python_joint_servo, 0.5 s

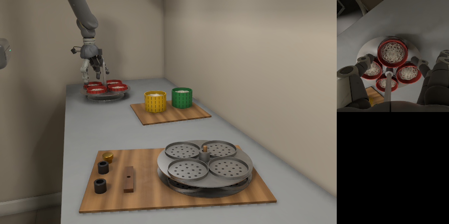R joints -33 52 15 89 -31 48 -9, 498 419 99, 0 0 -100, 60 80 0, 103, tips 0 -64 176, 30 122 160, 0 62 178, -30 120 161. Torso joints 917. Base. Camera 277 -1125 434, 37 87 -33, 92 -39 -1
arm.servo_j([-0.575, 0.913, 0.264, 1.560, -0.537, 0.829, -0.154])
arm.gripper.move(0.103)
arm.move_thumb(0.000, -0.064, 0.176)
arm.move_index(0.030, 0.122, 0.160)
arm.move_middle(0.000, 0.062, 0.178)
arm.move_ring(-0.030, 0.120, 0.161)
torso.move(0.917)
base.move(0.000, 0.000, 0.000)

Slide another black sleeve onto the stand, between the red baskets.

arm.servo_j([-0.495, 0.803, 0.308, 1.768, -0.494, 0.728, -0.167])
arm.gripper.move(0.074)
arm.move_thumb(0.000, -0.052, 0.176)
arm.move_index(0.030, 0.125, 0.156)
arm.move_middle(0.000, 0.043, 0.178)
arm.move_ring(-0.030, 0.125, 0.157)
